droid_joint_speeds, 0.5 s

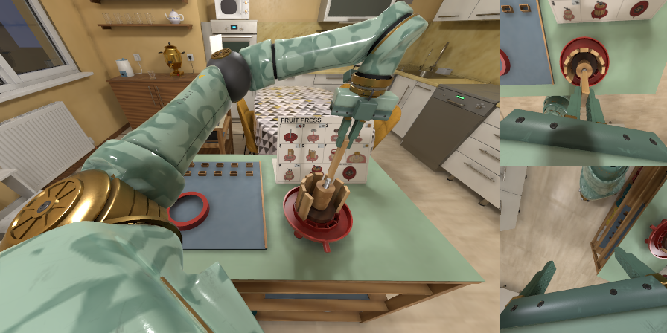R joints 132 59 -94 115 -112 133 -170, 390 -271 378, 0 0 -100, 0 100 0, 110. L joints 117 31 -91 78 -122 127 38, 547 189 340, -1 1 -100, 57 -82 -1, 11. Torso joints 308. Base. Head 50 40. Camera 133 65 563, 49 59 -64, 76 -64 0

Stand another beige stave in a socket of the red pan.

[0.00, 0.00, 0.00, 0.00, 0.00, 0.00, 0.01, 0.00, -0.29, -0.40, 0.00, -0.25, 0.01, -0.34, -0.21, 1.00, 0.000, 0.000, 0.000, 0.000, 0.00, 0.00]
